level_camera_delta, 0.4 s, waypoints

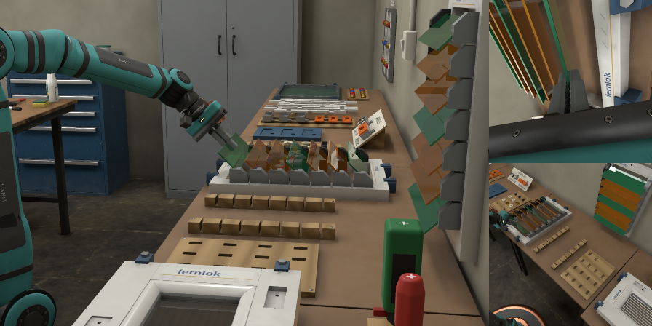R -39 389 1637, 70 71 -11, -70 71 11, 4. Base. Camera 483, 0 26 97, 100 1 0

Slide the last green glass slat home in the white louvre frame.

R517517498500500500496 B500500500
